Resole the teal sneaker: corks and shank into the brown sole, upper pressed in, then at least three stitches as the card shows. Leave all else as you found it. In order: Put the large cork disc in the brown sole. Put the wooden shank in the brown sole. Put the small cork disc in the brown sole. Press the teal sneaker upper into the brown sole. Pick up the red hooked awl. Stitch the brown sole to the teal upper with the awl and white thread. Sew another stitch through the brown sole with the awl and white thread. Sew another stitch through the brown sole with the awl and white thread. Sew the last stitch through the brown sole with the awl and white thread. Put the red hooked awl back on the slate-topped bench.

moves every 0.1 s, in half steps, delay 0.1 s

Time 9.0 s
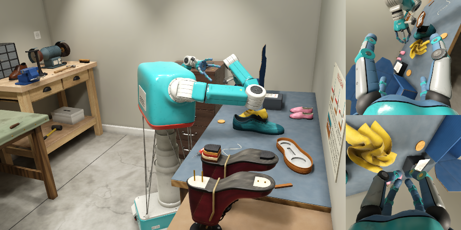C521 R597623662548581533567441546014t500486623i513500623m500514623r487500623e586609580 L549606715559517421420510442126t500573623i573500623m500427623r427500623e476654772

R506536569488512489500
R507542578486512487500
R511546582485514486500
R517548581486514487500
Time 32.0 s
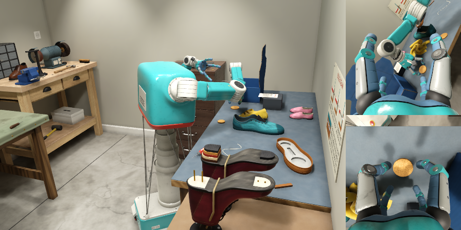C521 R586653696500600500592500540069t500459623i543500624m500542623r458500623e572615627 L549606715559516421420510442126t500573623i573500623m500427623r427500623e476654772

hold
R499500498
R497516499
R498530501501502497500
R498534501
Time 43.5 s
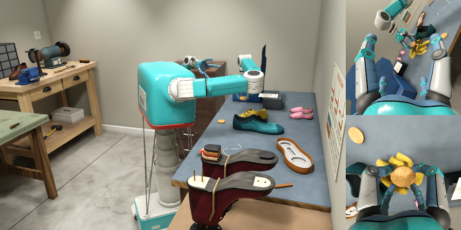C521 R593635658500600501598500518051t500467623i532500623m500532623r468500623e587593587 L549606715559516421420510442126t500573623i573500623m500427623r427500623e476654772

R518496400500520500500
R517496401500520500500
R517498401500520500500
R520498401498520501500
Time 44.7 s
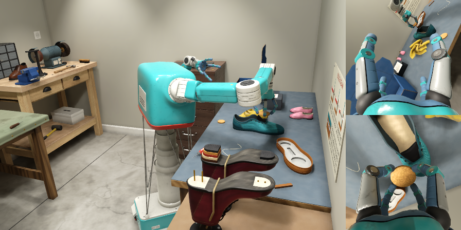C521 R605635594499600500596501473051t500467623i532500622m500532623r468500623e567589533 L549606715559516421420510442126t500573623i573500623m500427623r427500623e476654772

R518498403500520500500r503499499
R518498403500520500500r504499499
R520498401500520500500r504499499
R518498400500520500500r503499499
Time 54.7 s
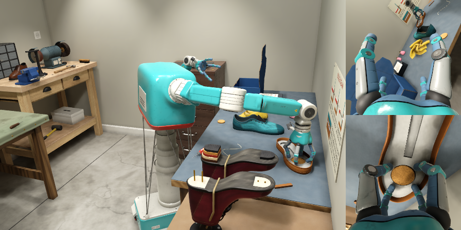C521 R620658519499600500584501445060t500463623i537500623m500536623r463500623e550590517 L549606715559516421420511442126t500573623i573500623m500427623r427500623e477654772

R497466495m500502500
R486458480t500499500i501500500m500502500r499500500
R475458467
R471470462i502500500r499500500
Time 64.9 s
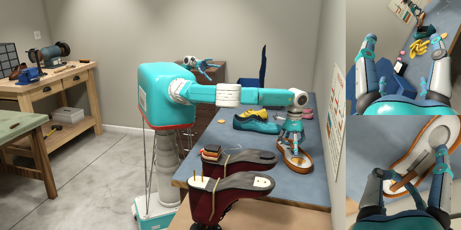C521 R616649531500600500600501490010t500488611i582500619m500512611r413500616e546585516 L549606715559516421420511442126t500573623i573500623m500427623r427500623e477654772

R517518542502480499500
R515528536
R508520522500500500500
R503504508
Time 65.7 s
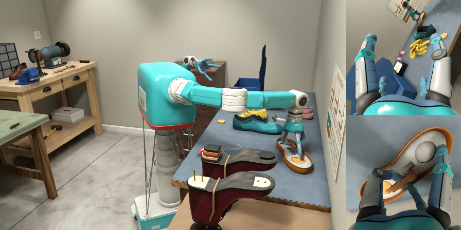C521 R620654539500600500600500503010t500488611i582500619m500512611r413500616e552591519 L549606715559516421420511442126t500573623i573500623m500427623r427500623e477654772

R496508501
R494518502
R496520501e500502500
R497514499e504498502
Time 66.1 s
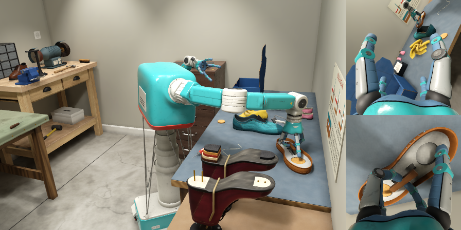C521 R620657540500600500600500503010t500488611i582500619m500512611r413500616e552591518 L549606715559516421420510442126t500573623i573500623m500427623r427500623e477654772

R500510500m500494496
R498508501
R497504499
hold
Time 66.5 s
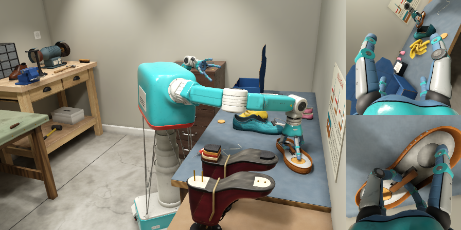C521 R620659540500600500600500503010t500488611i582500619m500511611r413500616e552591519 L549606715559517421420510442126t500573623i573500623m500427623r427500623e476654772

hold
R500498500
hold
R500500500
R500504500
R500506500
R500508500
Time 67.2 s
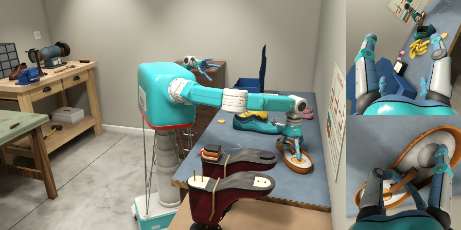C521 R620659540500600500600500503010t500488611i582500619m500511611r413500616e552592519 L549606715559516421420511442126t500573623i573500623m500427623r427500623e476654772

hold
R497504499
hold
hold
R499502498
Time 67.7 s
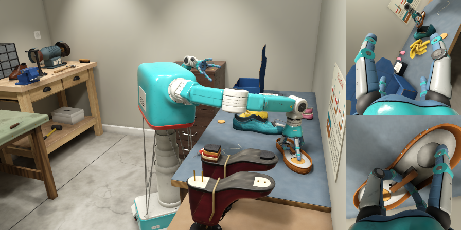C521 R620660540500600500600500503009t500489610i582500619m500511611r413500616e552592519 L549606715559516421420511442126t500573623i573500623m500427623r427500623e476654772

R500498500
R497498499
R496498501
hold
hold
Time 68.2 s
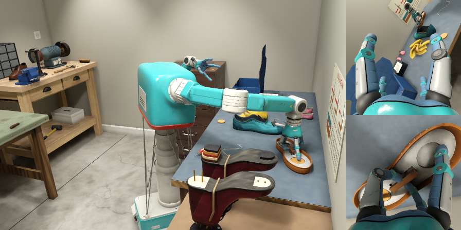C521 R620660540500600500600500503009t500488610i582500619m500512611r413500616e552592519 L549606715559516421420510442126t500573623i573500623m500427623r427500623e476654772

R497498499
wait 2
R500494500500498500500
R498492501
R496492501
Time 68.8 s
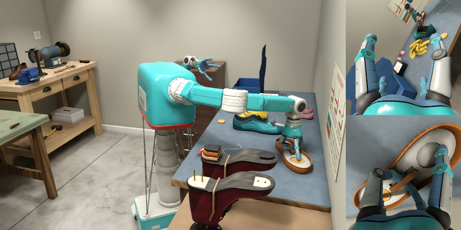C521 R620660540499600500600501503010t500488611i582500619m500511611r413500616e552592519 L549606715559516421420511442126t500573623i573500623m500427623r427500623e476654772

hold
R496496501
hold
hold
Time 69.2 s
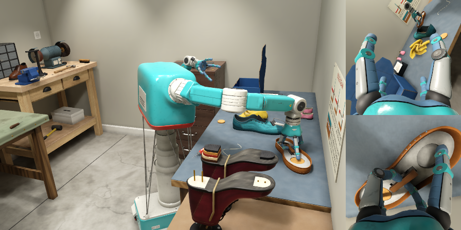C521 R619659540500600500600500504010t500488611i582500619m500511611r413500616e552591518 L549606715559516421420511442126t500573623i573500623m500427623r427500623e476654772

R499498498
Rt500502499m500496497
Rt500501500m500499499
Rt500499500m500501500
Rt500498500m500502500
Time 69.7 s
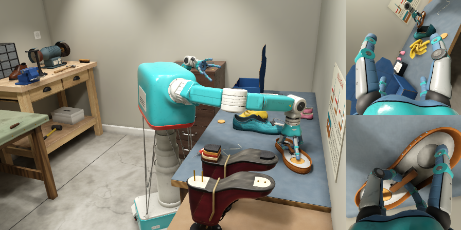C521 R619659540500600500600500504010t500488611i582500619m500512611r413500616e551591518 L549606715559516421420510442126t500573623i573500623m500427623r427500623e476654772

Rt500496500m500503500
Rt500497500m500503500
Rt500497500
hold
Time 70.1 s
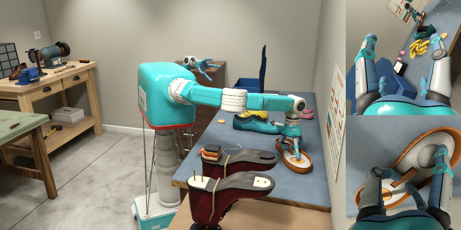C521 R619659540500600500600500504016t500485611i582500619m500515611r413500616e551591518 L549606715559516421420510442126t500573623i573500623m500427623r427500623e476654772

hold
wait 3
R501494487
R503490476
R503492469i505500497r496500497
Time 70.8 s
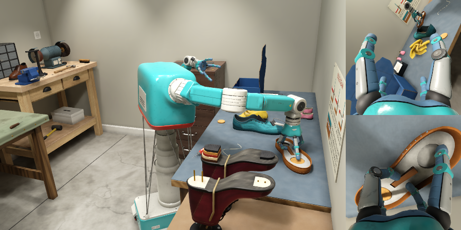C521 R619659539500600500600500504019t500483611i582500619m500516611r413500616e551591518 L549606715559516421420510442126t500573623i573500623m500427623r427500623e476654772

R502496467i509500494r495500496
R501498470i509500494m500501500r493500494
R500498476i507500495r494500495
R499498484i506500495r494500495
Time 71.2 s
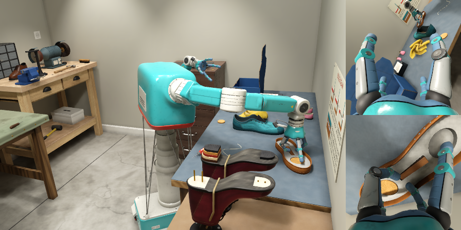C521 R620658532500600500600500504019t500483611i589500615m500516611r411500614e550590518 L549606715559516421420510442126t500573623i573500623m500427623r427500623e476654772

R499498488
R500498490i503500497
R499498491i503500497r497500497
hold
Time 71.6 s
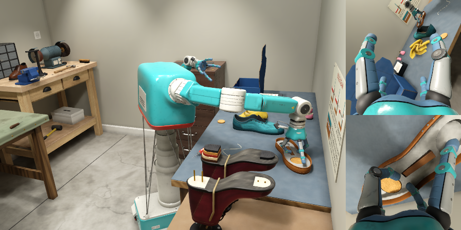C521 R620658529500600500600500504020t500483611i593500612m500517611r406500611e550590517 L549606715559516421420510442126t500573623i573500623m500427623r427500623e476654772

R499494498r497500497
R500484500r498500498
R499472503
R499468503
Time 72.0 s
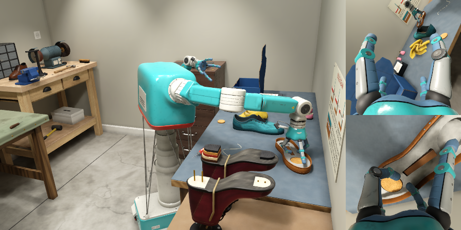C521 R620657529500600500600500504020t500483611i592500612m500517611r407500611e550590517 L549606715559516421420510442126t500573623i573500623m500427623r427500623e476654772

R498470501r498500498
R498480501
R498490501r498500498
Rr498500498
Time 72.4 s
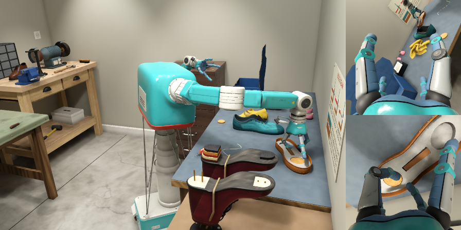C521 R620652529500600500600500504020t500483611i592500612m500517611r408500612e549588517 L549606715559516421420511442126t500573623i573500623m500427623r427500623e476654772

hold
R500500500r498500498
R499514498
R499528498
R501532497
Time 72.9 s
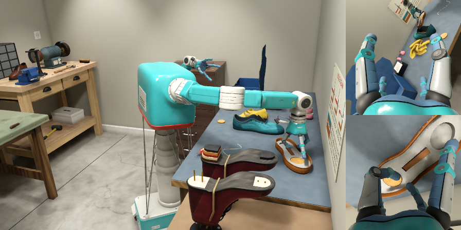C521 R620653529500600500600500504020t500483611i592500612m500517611r410500613e549589517 L549606715559516421420510442126t500573623i573500623m500427623r427500623e476654772

R501528497
R499522496
R498516494
R497508492
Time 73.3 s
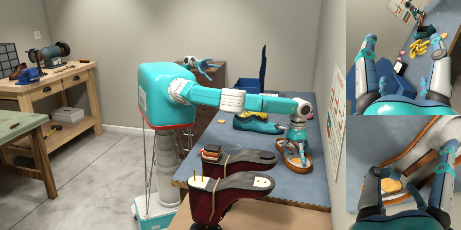C521 R620659529500600500600500504020t500483611i592500612m500517611r410500614e550591517 L549606715559516421420510442126t500573623i573500623m500427623r427500623e476654772

R499500491
R499498488
R500498490
R499496488r495500496
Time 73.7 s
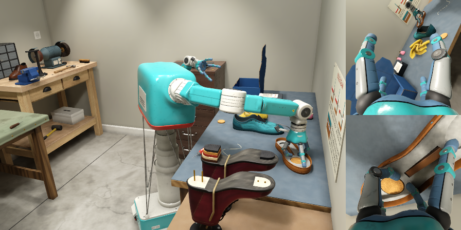C521 R620661527500600500600500504020t500483611i592500612m500517611r410500614e550592517 L549606715559516421420510442126t500573623i573500623m500427623r427500623e476654772

R499498491
R498498494r496500497
Rr497500497
Rr497500497
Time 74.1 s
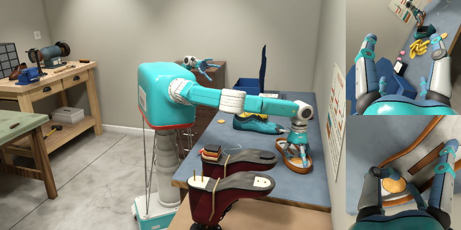C521 R620661525500600500600500504020t500483611i592500612m500517611r406500611e550592517 L549606715559516421420510442126t500573623i573500623m500427623r427500623e476654772

hold
R500494500r497500497
R498484501r497500497
R499468506
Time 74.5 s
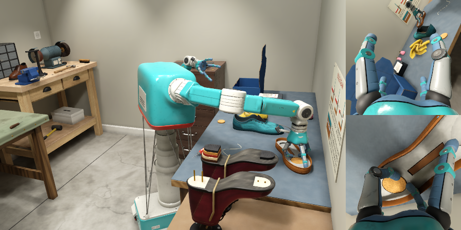C521 R620660525500600500600500504020t500483611i592500612m500517611r405500610e550591517 L549606715559516421420510442126t500573623i573500623m500427623r427500623e476654772

R500446510r497500498
R499432513r499500500
R500434517r501500501
R499448520
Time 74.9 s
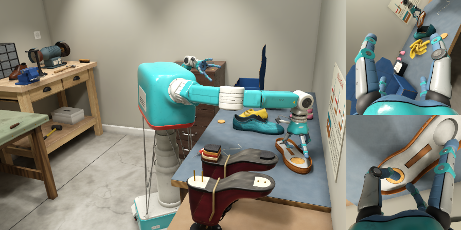C521 R620649528500600500600500504020t500483611i592500612m500517611r402500607e549588517 L549606715559516421420511442126t500573623i573500623m500427623r427500623e476654772

R499470513r501500500
R498488504r499500499
hold
Rr498500498
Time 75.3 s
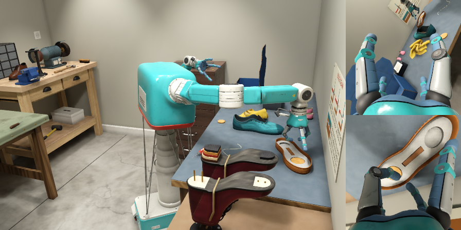C521 R620644530500600500600500504020t500483611i592500612m500517611r407500611e549586517 L549606715559516421420510442126t500573623i573500623m500427623r427500623e476654772

Rr497500497
Rt500494506m500507506
Rt500477513m500524514
Rt500461514m500540514r498500498
Rt500457507m500547506
Rt500466499m500535499
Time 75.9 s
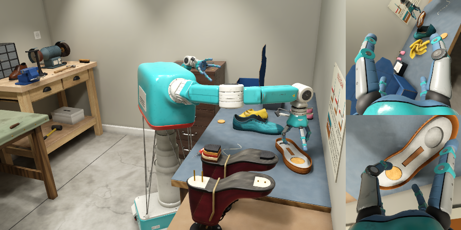C521 R620644530500600500600500504078t500454626i592500612m500546626r407500612e549586517 L549606715559516421420510442126t500573623i573500623m500427623r427500623e476654772

Rr498500498
hold
Rr496500496
R498494501t500504500i504500496m500497499
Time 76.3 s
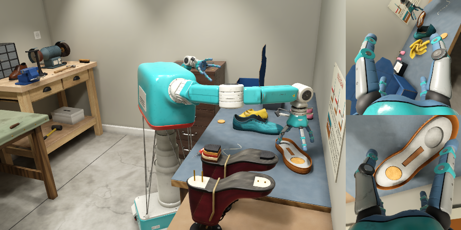C521 R620644530500600500600500504126t500428623i592500612m500572624r408500613e549586517 L549606715559516421420510442126t500573623i573500623m500427623r427500623e476654772

R496472508t500515500m500489500
R491446516t500513500m500489500
R483428529499500496500t500509499m500489499
R473426543498500489500t500505499m500489499
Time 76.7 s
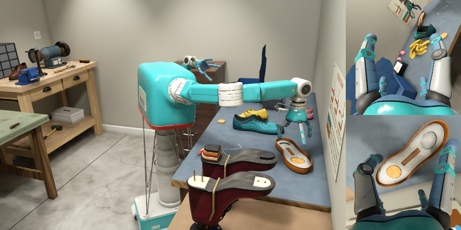C521 R619637532500600500600500504107t500441624i592500612m500561624r408500612e548585517 L549606715559516421420510442126t500573623i573500623m500427623r427500623e476654772

R462448561494500480500t500504500m500489500
R455476575491502470500t500505500m500488500
R449492584493502466500t500506500m500487500
R449498591495502465500t500507500m500488500
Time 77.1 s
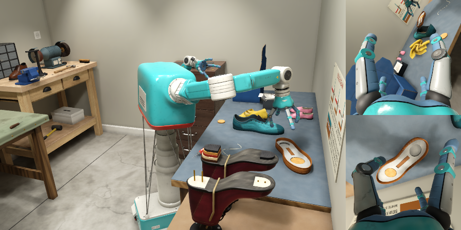C521 R611628546518598495598483503087t500447623i592500612m500548623r408500612e539576515 L549606715559516421420510442126t500573623i573500623m500427623r427500623e476654772

R455500597498502465500t500508500m500489500
R463500601503500466500t500508500m500495500
R481498603509500474500t500508500m500496500
R499498605514500481500t500510500
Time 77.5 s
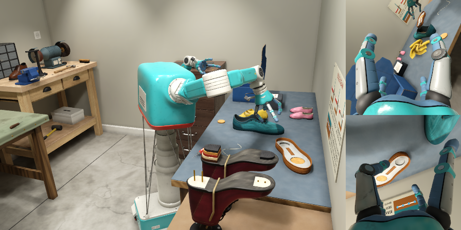C521 R603628567542591494591458503067t500456623i592500612m500537623r408500612e535572514 L549606715559516421420511442126t500573623i573500623m500427623r427500623e476654772

R508498606515500487500t500503500i503500497m500493499r497500497e580548525
R503496607517498493500t500502500i504500497m500499500r496500496
R489494604516498501500t500503500m500497500r496500497
R474498600514498510500t500503500m500502500
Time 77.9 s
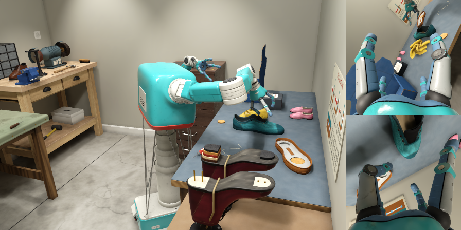C521 R604628591548587504588452498058t500462623i593500612m500533623r408500612e551582520 L549606715559516421420510442126t500573623i573500623m500427623r427500623e477654772

R460498598514498513500i503500497
R450496593511498516500m500502500r498500498
R436496583506500520500
R427498577504500524500
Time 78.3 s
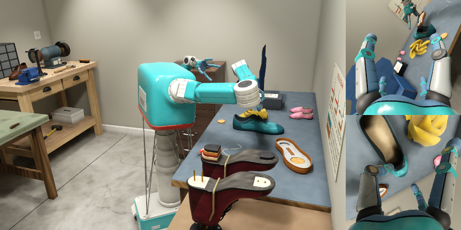C521 R594628612538591513592462495056t500465623i594500611m500535623r404500609e567590532 L549606715559517421420511441126t500573623i573500623m500427623r427500623e477654772

R421498572501500526500i502500498
R419496566498500526500
R413496560492502527500
R409500555486502529500i502500498e538490600
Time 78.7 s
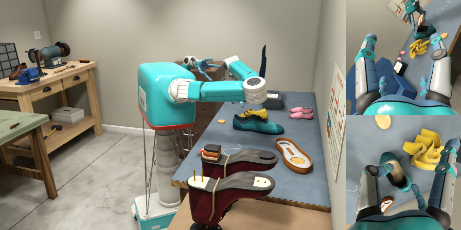C521 R577628627521597512598480495057t500465623i593500611m500535623r404500608e579592549 L549606715559517421420510441126t500573623i573500623m500427623r427500623e477654772

R416512551483502529500e529496599
R427530546484502526500e522504585
R447562536491500516500i502500498e512514560
R468584527
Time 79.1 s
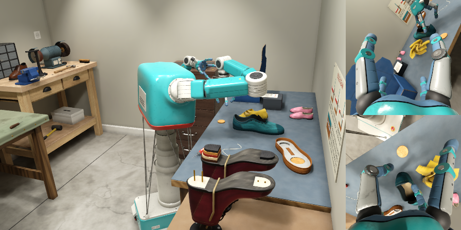C521 R559633638501600500600499494057t500465623i592500612m500535623r404500608e586591570 L549606715559516421420510441126t500573623i573500623m500427623r427500623e476654772

R483580517501500502500i504500496
R489564512
R495534506
R497510502
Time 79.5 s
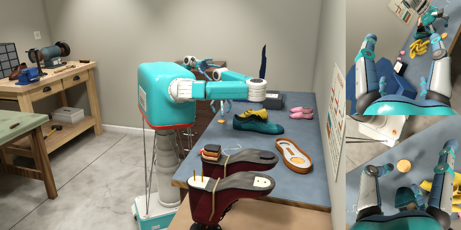C521 R556649642500600500600500494057t500465623i592500612m500535623r404500608e587600576 L549606715559517421420510442126t500573623i573500623m500427623r427500623e476654772

hold
hold
R502520499
R502540499
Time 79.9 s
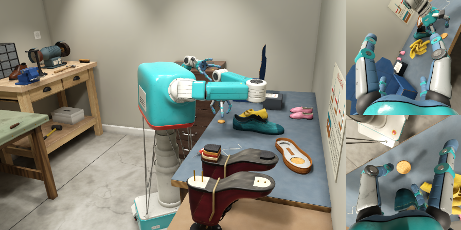C521 R556650642500600500600500494057t500465623i592500612m500535623r404500608e587601577 L549606715559516421420510442126t500573623i573500623m500427623r427500623e476654772

R502548499
R500546500
R500534500
R499520498
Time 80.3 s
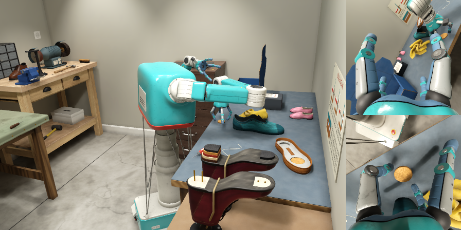C521 R557661642500600500600500494057t500465623i592500612m500535623r404500608e586607576 L549606715559516421420510442126t500573623i573500623m500427623r427500623e476654772

hold
R497500499
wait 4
R500500500
R500502500
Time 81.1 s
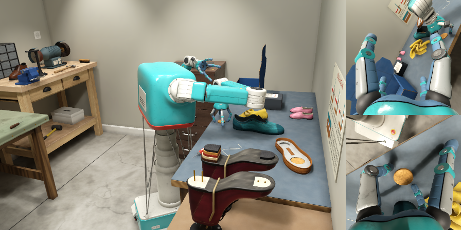C521 R557663642500600500600500494057t500465623i592500612m500535623r404500608e586609576 L549606715559516421420511442126t500573623i573500623m500427623r427500623e476654772

hold
Rm500500501
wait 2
R500500500t500508500m500492500
R497502499t500502500m500498500
Rt500503499i502500498m500495499r503500503
Rt500503499i501500499m500494499r505500504
hold
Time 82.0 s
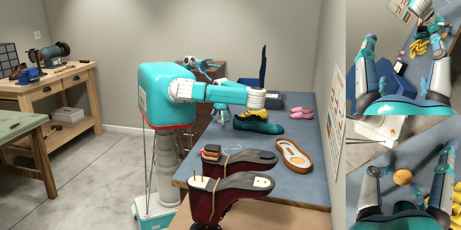C521 R557663642501600500600499494050t500469623i592500612m500532623r404500609e586609576 L549606715559516421420510442126t500573623i573500623m500427623r427500623e476654772

Ri501500499
Rr503500503
Rt500502500m500498500r503500502
hold
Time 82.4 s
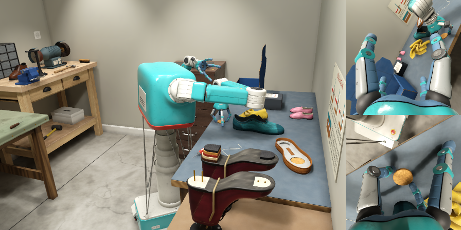C521 R557663642500600500600500494043t500471622i590500614m500527622r409500613e586609576 L549606715559516421420510442126t500573623i573500623m500427623r427500623e476654772

hold
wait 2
R502500499
hold
hold
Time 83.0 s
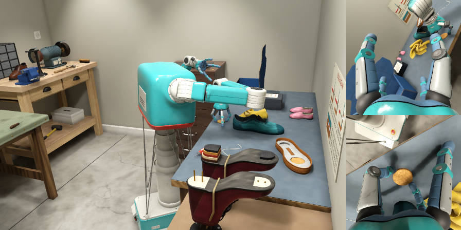C521 R557663642500600500600500494041t500472622i589500615m500526622r412500614e586609576 L549606715559516421420511442126t500573623i573500623m500427623r427500623e476654772

Rt500502500m500498500
hold
hold
Rt500503500
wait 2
R502496499m500497499
R502492499
R500486500m500496499
R497482499t500503499
